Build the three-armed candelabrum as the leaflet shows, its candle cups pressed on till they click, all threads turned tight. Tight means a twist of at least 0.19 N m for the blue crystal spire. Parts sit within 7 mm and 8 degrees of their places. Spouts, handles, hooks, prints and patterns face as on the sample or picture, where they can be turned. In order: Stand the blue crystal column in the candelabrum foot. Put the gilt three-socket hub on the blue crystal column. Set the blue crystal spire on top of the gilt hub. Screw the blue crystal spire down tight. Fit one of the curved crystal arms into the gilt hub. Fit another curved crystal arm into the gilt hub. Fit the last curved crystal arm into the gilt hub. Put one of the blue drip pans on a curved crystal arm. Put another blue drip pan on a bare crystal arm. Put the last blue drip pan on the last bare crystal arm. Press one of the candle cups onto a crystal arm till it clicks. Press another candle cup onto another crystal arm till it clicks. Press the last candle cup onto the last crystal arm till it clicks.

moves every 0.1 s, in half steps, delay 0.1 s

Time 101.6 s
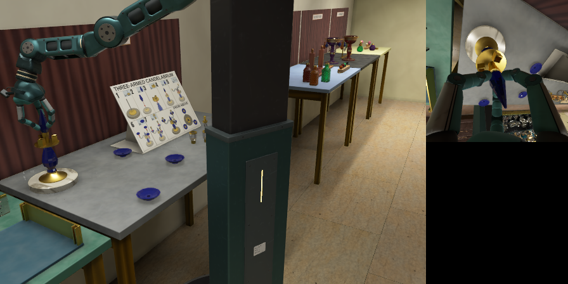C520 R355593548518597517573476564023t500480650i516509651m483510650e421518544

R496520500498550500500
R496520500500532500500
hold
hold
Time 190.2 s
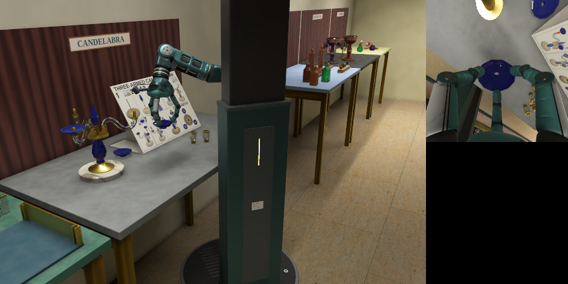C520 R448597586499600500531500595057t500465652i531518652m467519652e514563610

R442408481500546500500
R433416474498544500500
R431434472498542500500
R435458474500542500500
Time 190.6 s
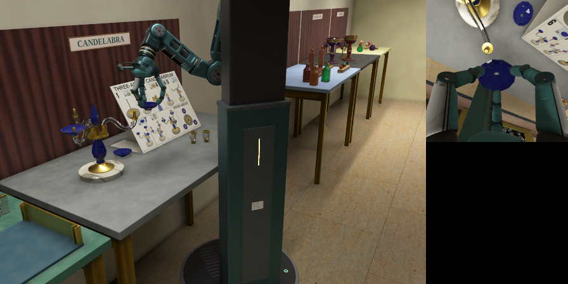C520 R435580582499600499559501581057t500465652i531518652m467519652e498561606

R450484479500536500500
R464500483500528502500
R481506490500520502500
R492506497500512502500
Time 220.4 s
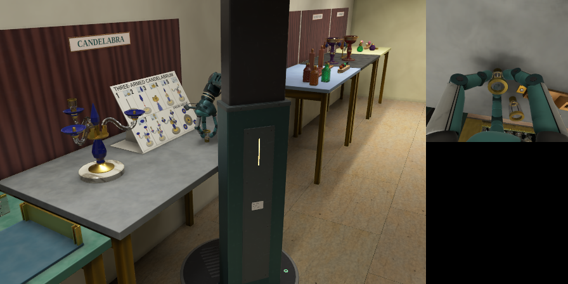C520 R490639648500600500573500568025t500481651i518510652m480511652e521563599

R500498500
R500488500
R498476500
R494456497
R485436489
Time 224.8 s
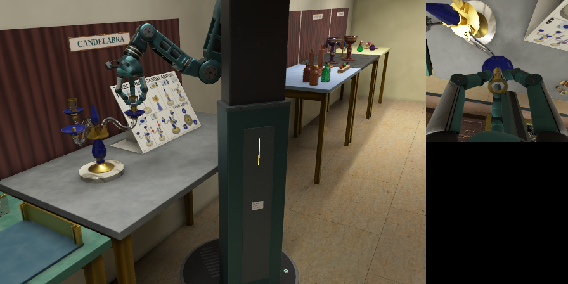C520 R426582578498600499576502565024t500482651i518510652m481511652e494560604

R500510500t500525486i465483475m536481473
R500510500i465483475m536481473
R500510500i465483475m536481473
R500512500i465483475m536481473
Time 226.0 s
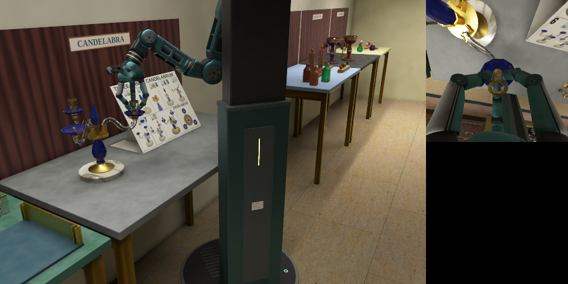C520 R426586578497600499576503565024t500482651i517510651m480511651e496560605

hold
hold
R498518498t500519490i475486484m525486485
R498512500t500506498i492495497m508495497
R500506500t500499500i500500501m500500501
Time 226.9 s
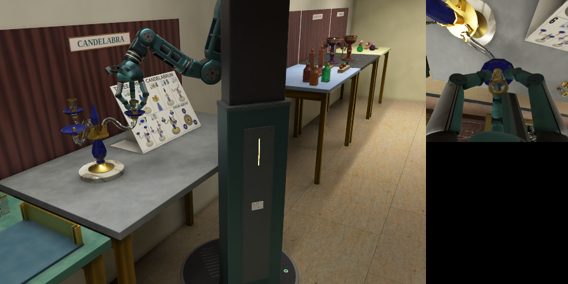C520 R426585578499600500576501565030t500480651i520512652m478513652e495560604

R507440509500504500500t500488501i509505500m491505500
R526448544500508498500m491505500
R548470580500512498500m496502501
R564498604500514496500m501499500
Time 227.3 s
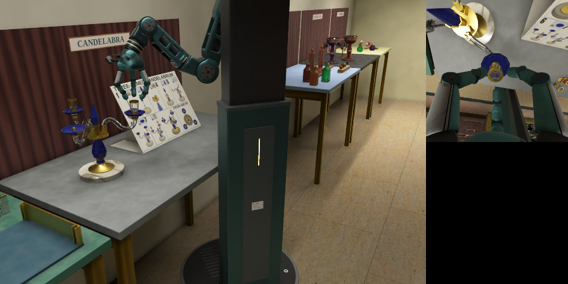C520 R429575583499600499579501562050t500468652i528516652m469518652e494560606

R571518612500512496500t500499500m502499500
R571536608502512496500m502499500
R570548602502510496500
R570554598502510496500
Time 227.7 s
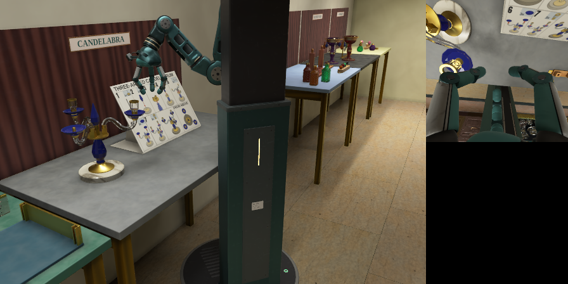C520 R443579606501600499584500554051t500467652i529517652m471517652e511563611

R572556598499510494500
R573556595499510494500
R575560593499510494500
R579562589498510496500
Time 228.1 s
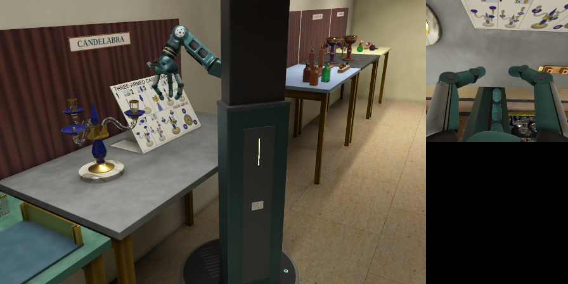C520 R458590625504600497588498548050t500467652i529517652m471517652e524563607

R584562584498512496500
R591560574500512496500
R599560565500512498500
R604560558500510500500
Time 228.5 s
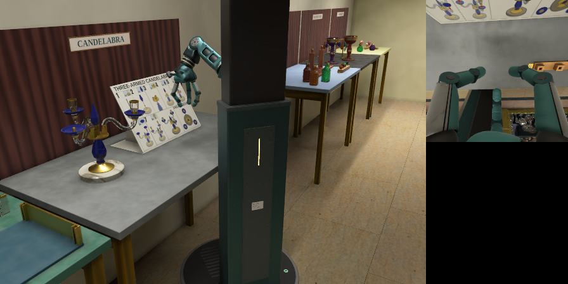C520 R476603641505600495591497541050t500467652i529517652m471517652e525562598

R606564556500510500500
R602570555500512500500
R595574551500512502500
R591566529506510503500
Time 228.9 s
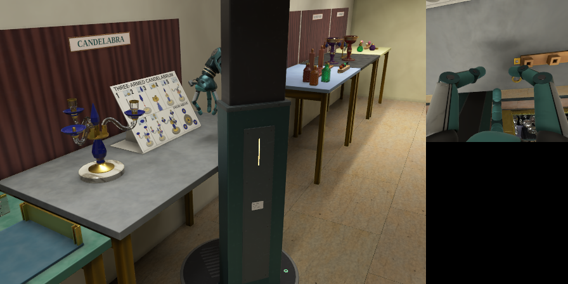C520 R497616652502600493595500533050t500467652i529517652m471517652e519563597

R587552504510506503500
R569540483510504501500
R548532481508504497500
R529522487
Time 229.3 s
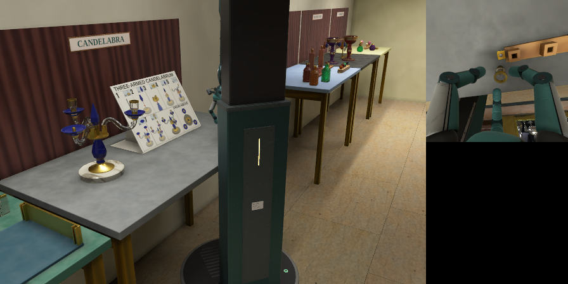C520 R513626653499600499596502528050t500467652i529517652m471517652e514562595

R516514494502500498500
hold
hold
hold
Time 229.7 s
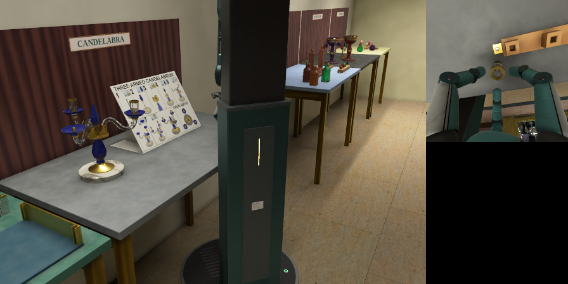C520 R515629652500600500596500527050t500467652i529517652m471517652e513562594

hold
R500516502t500504500i496498500m504498500
R500532502
R500542502t500504500m504498500
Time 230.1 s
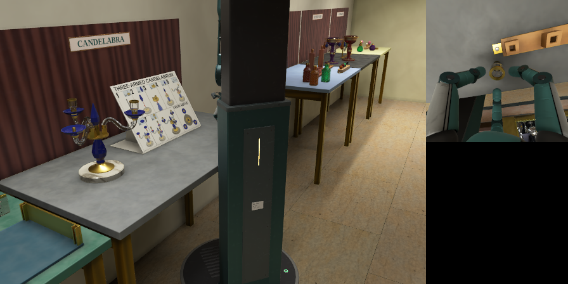C520 R516631652500600500596500527046t500469652i527516652m473516652e513562595

R500540500t500504500i496498500m504498500
R500530500t500504500m504498500
R500518500t500504500i496498500m504498500
R500508500t500504500i496498500m504498500
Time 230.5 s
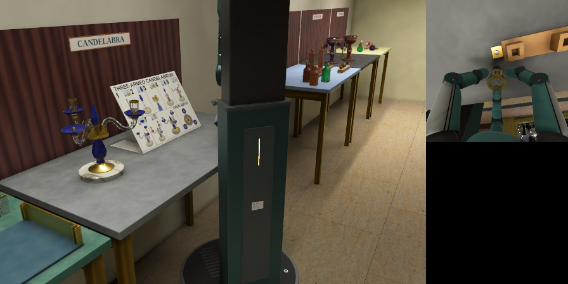C520 R516638652500600500596500527036t500474652i523514652m477513652e514562596

Rt500504500m504498500
Rt500504500i496498500m504498500
Rt500499500i496498500m501499500
Ri499499500m499500500
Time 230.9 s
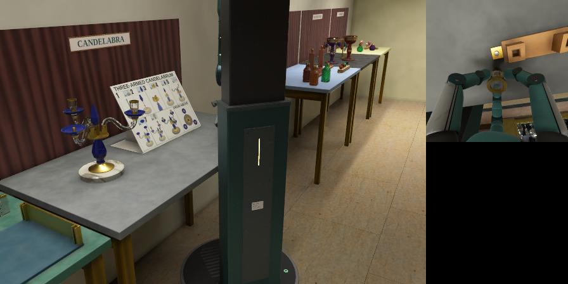C520 R516638652500600500596500527029t500477653i520511653m480511653e514562597

Rt500511495i488493494m514492493
Rt500522490i476486485m526485484
Rt500521490i475486484m526485484
hold
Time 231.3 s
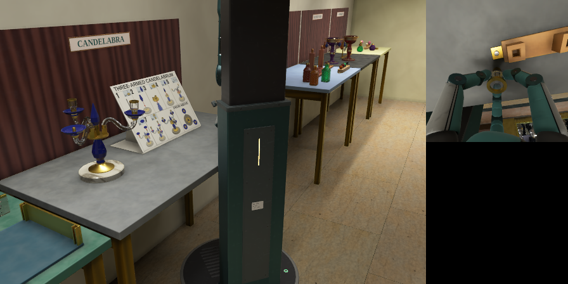C520 R516639652500600500596500527025t500479652i518510651m482510652e514562596

hold
R500488500
R498474500
R488456503498496498500
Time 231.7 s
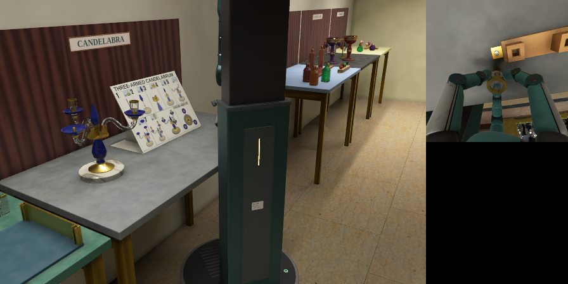C520 R516636652500600500596500527025t500479652i518510651m482510652e514562596

R470440505496492498500
R436430504492486497500t500523488i473485482m528484481
R403426497491480495500t500525486i470483479m531483478
R386428483493478495500t500528484i468481476m534481475
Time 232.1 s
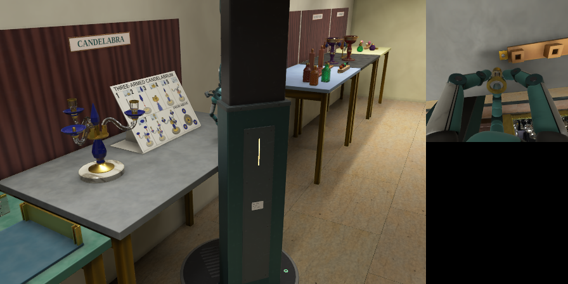C520 R504623653503600496593499536024t500479652i517510651m482510652e518562596

R384430467498480496500
R387432453502484498500m534481475
R392432442506486501500m534481475
R395434432507490505500
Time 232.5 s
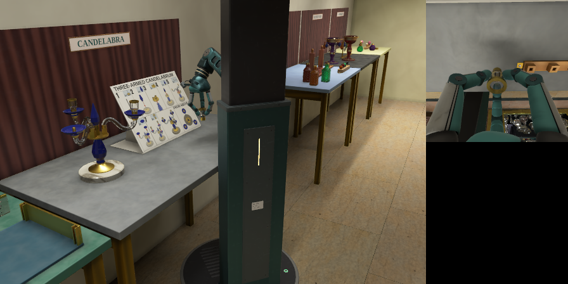C520 R481609644507600497588495548024t500480651i517510651m482510652e525562598

R398436425505492506500
R400442423503494506500
R398444419503494508500
R398448417501494508500
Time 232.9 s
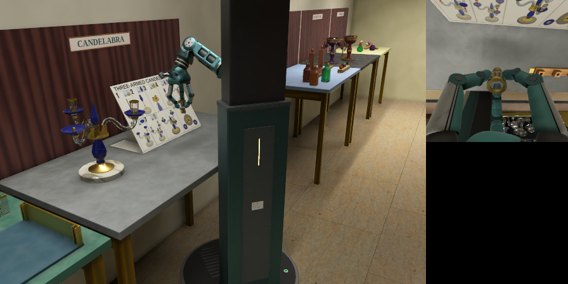C520 R461597628504600501585496552024t500480651i517510651m482510652e526563606

R399448413501496506500
R401448413501496506500
R403448411500496504500
R407448409498494502500
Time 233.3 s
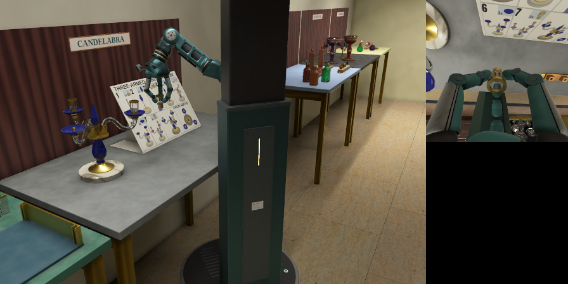C520 R440586611501600502583498555024t500480651i517510651m482510652e510563611

R410448404498492502500
R414450402500492502500i468482476m534482475
R418452397500492500500i468482476m534482475
R421454393500490500500i468482476m534482475
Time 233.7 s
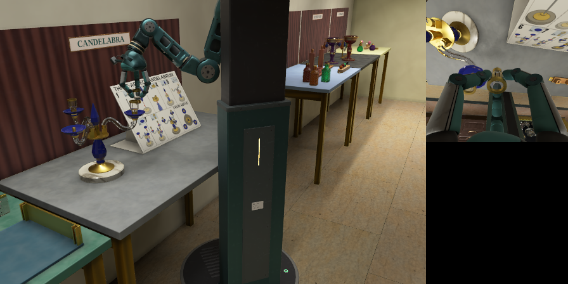C520 R422576590501600503580498560024t500480651i517510651m482510652e488558606

R425460391498490500500i468482476m534482475
R425464389498490500500i468482476m534482475
R427468388500488500500i468482476m534482475
R429470386500488502500i468482476m534482475
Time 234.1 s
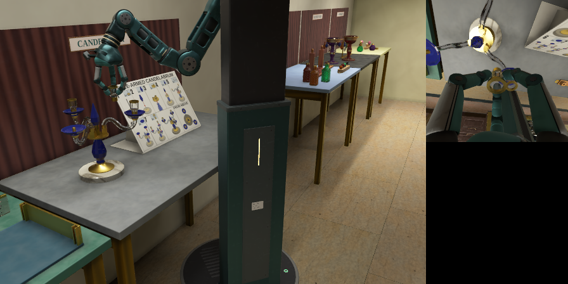C520 R407569567502600503575497566024t500480651i517510651m482510652e471548595

R431474384500488502500i468482476m534482475
R432484382498488500500i468482476m534482475
R435498386498488500500m534482475
R444524403498490502500m534482475
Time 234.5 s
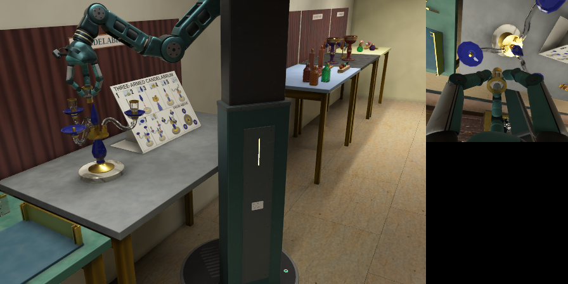C520 R393566543503600503569496572024t500480651i517510651m482510652e459532581

R457548428500490502500i468482477m534482475
R474562458500492502500i468482477m534482475
R486554481498494502500i468482477m534482475
R496538496498496502500i468482477m534483475
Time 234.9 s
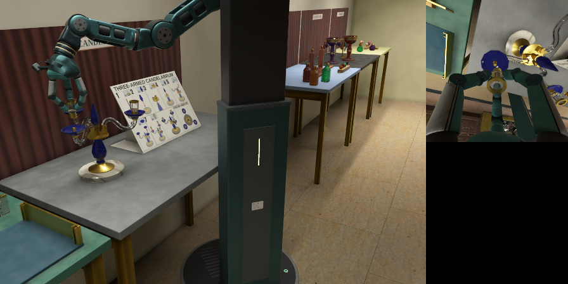C520 R387576532502600504565495576024t500480651i517510651m482510652e455523575

R498520502i468483477m534483475
R498510502i468483477m535483475
Ri468483477m535483475
Ri468483477m535483475
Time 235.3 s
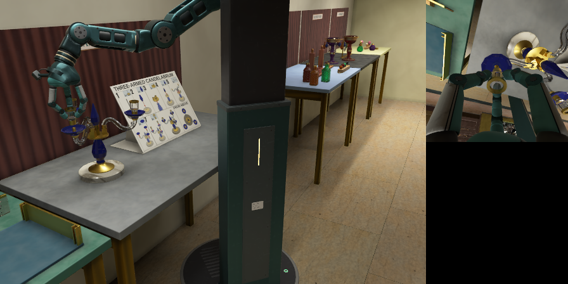C520 R386579532502600504564496576024t500480651i517510651m482510652e455523575

R500498502i468483477m535483475
Ri468483477m535483475
R502498502i468483477m535483475
Ri468483477m535483475
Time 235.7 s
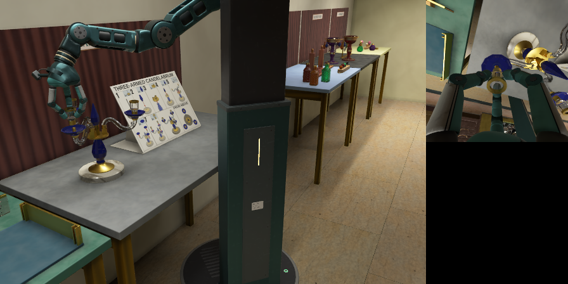C520 R386579532502600503564496576024t500480651i517510651m482510652e455524575

Ri468483477m535483475
Ri468483477m535483475
Ri468483477m535483475
Ri468483477m535483475
Ri468483477m535483475
R500502500498500500500i468483477m535483475
R500508500496500498500i468483477m535483475
R502512502i468483477m535483475
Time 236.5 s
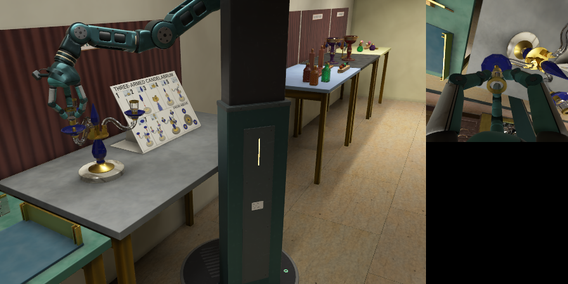C520 R386580532502600503564497576024t500480651i517510651m482510652e455524576

R502510502i468483477m535483475
R502510500i468483477m535483475
R500510500i468483477m535483475
R500510500i468483477m535484475
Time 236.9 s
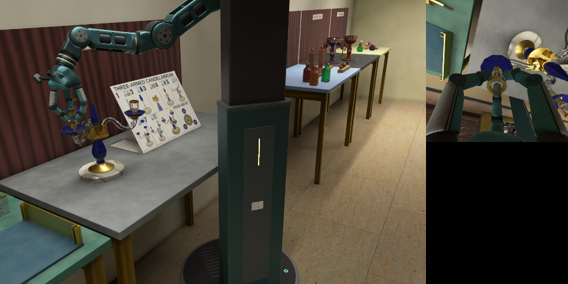C520 R387582532502600502564497576024t500480651i517510651m482510652e455524576

R500510502i468483477m535484475
R500512502i468483477m535484475
R502512502i468483477m535484475
R502510500i468483477m535484475
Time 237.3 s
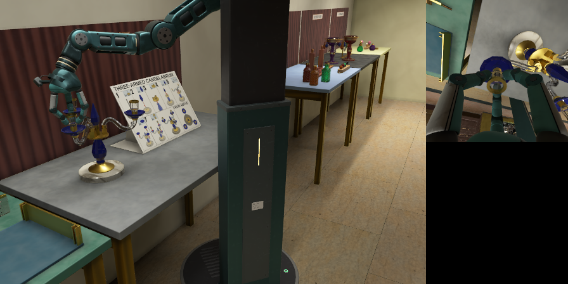C520 R387585532502600502564497576024t500480651i517510651m482510652e455524576

R502510502i468483477m535484475
R502514502i468483477m535484474
R502518504i468483478m535484475
R502520504i468484478m535484475
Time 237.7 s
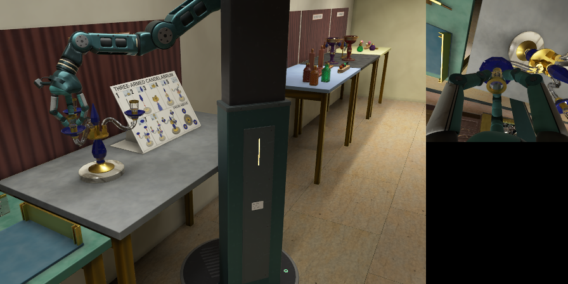C520 R387586532502600501564498576024t500480651i517510651m482510651e455524576

R503522506t500528483i468484477m535484475
R503522506i468484478m535484475
Ri468484478m535484476
Ri468484478m535484475
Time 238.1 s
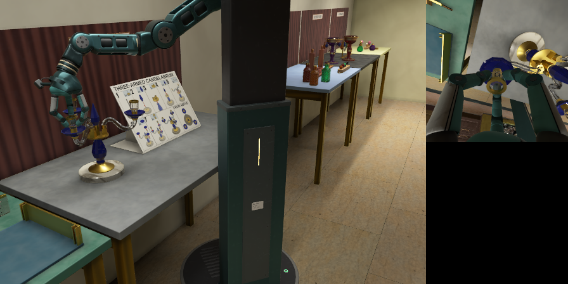C520 R387587532501600501564499576024t500480651i517510651m482510651e455524576

Ri468484478m535484475
Ri468484478m535484475
Rt500516492i481490490m521491489
R502512504502498498500t500502499i498499499m502499499
R500508502t500499500i501500500m499500500
R500504500t500499500i501501500
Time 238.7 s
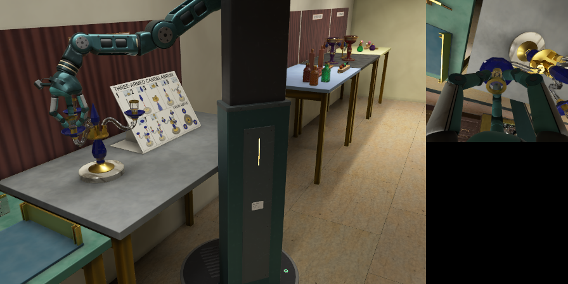C520 R386586532502600501564498577027t500478651i518510651m481511652e454523576

R500496500t500499500i501501500m499500500
R500488500t500498500i502501500m499501500
R502472500t500491500i508504500m492504500
R502448500t500485501i513508501m486508500
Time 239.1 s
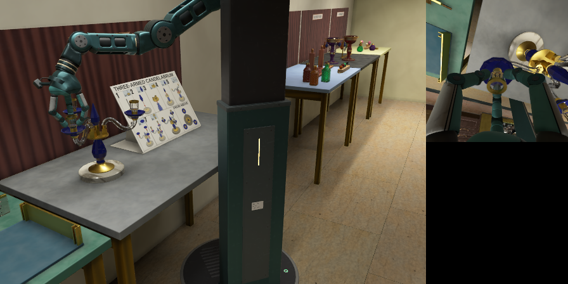C520 R386585532502600502564497577032t500476651i521512651m479512652e454524576

R502428500t500483501i516509501m484509500
R500412500m489506501
R500414500t500494500
R500428500
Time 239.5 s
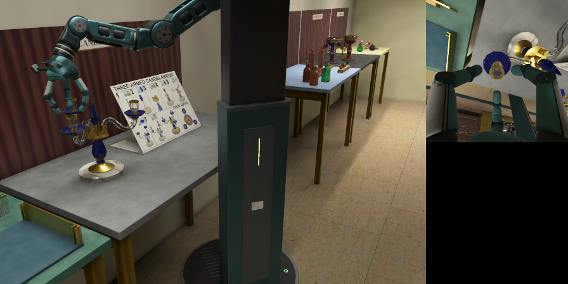C520 R386569532502600502564498577067t500458652i536521652m464521652e454522575

R500450500
R500470500
R500488500
R500496500
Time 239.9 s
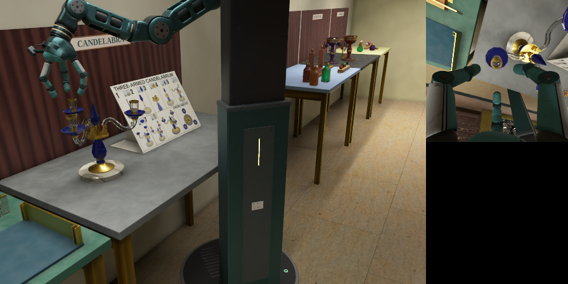C520 R386560532502600502564497577070t500457652i537522652m463522653e452520574

hold
hold
hold
hold
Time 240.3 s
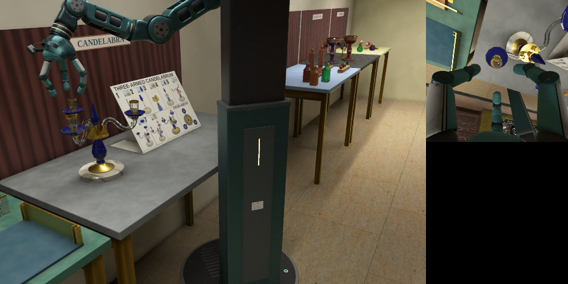C520 R386560532502600502564497577070t500457652i537522652m463522653e452519574

hold
hold
hold
hold
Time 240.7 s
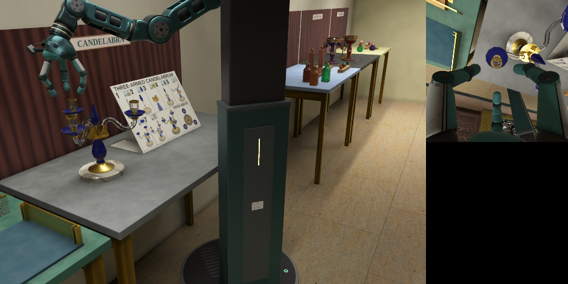C520 R386560531502600502564497577070t500457652i537522652m463522653e452519574

done
